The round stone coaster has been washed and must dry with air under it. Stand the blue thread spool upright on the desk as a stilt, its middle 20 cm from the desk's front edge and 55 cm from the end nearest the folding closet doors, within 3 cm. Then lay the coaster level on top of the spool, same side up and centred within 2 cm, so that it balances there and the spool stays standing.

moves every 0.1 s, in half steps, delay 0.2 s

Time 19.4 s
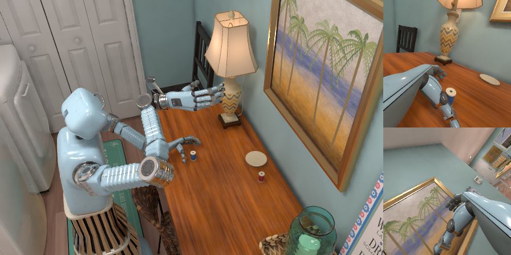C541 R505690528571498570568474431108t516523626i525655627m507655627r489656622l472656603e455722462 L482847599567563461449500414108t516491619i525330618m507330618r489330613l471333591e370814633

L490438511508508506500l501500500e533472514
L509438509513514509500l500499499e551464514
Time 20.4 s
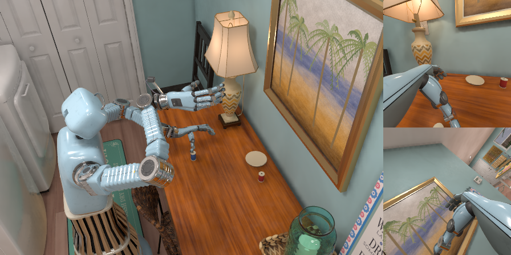C541 R505690528571498570567474431108t516523626i525655627m507655627r489656622l472656603e455722462 L497828598545581463427509432108t516491619i525330618m507330618r489329613l472333590e388795640

L576502481522524513500e600472446
L576502482521522512500e599470439
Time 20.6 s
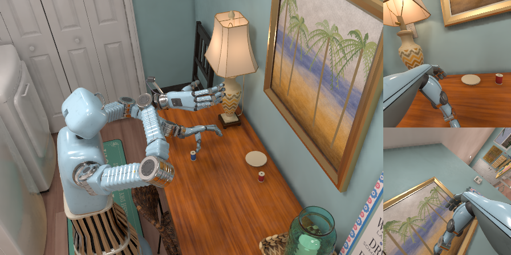C541 R505690529571498570568474431108t516523626i525655627m507655627r489656622l472656603e455722462 L507828596536587467420511441108t516491619i525330618m507330618r489329613l472333590e396792638

L576504482521522512500e596468431
L574506481522524511500e593468423
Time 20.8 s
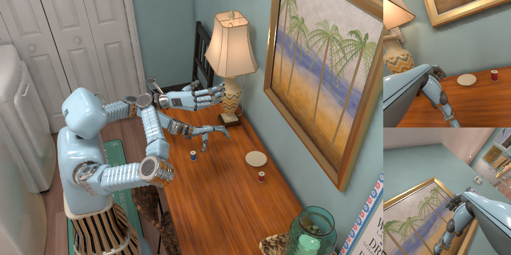C541 R505690529571498570568474431108t516523626i525655627m507655627r489656622l472656603e455722462 L516828594528592472414511450108t516491619i525330618m507330618r489329613l472333590e404788635

L572512480522522511500
L562530482521522512500
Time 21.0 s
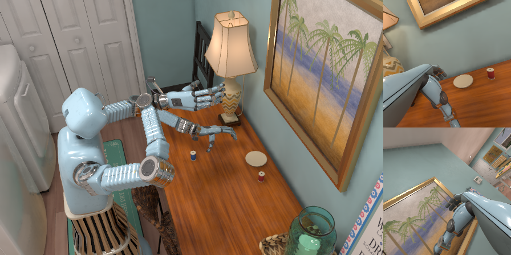C541 R505690528571498570568474431108t516523626i525655627m507655627r489656622l472656603e455722462 L524829592521595477409510459108t516491619i525330618m507330618r489329613l472333590e411785630

L549546486522522511500
L529552492520518510500
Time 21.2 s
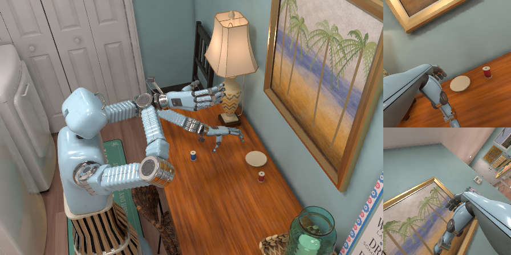C541 R505690528571498570568474431108t516523626i525655627m507655627r489656622l472656603e455722461 L532830590514598483406508468108t516491619i525330618m507330618r489329613l472333590e419781624

L511554496516516508500
L503546499513512506500
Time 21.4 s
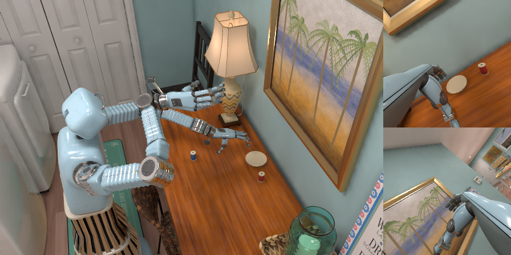C541 R505690528571498570568474431108t516523626i525655627m507655627r489656622l472656603e455722462 L537833589509599488403506475108t516491619i525330618m507330618r489329613l472333590e424780617

L497536501509508504500
L497520501
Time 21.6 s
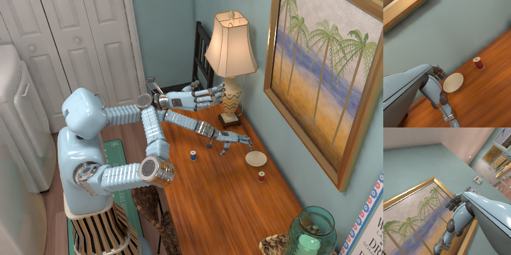C541 R505690528571498570568474431108t516523626i525655627m507655627r489656622l472656603e455722462 L539840588504600496401503484108t516491619i525330618m507330618r489329613l472333590e427781613

L497508501502502501500
hold
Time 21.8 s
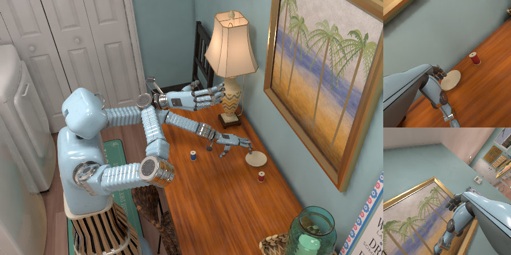C541 R505690529571498570568474431108t516523626i525655627m507655627r489656622l472656603e455722462 L540843588502600499401502487108t516491619i525330618m507330618r489329613l472333590e428782610

hold
hold
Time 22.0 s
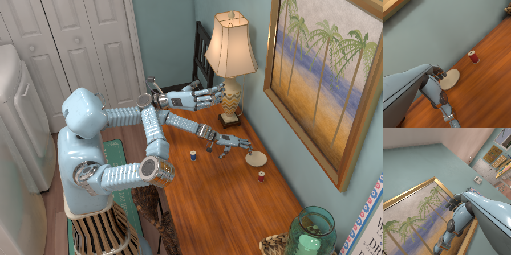C541 R505690529571498570568474431108t516523626i525655627m507655627r489656622l472656603e455722462 L540845588501600500401501488108t516491619i525330618m507330618r489329613l472333590e428783610

hold
L497502501
hold
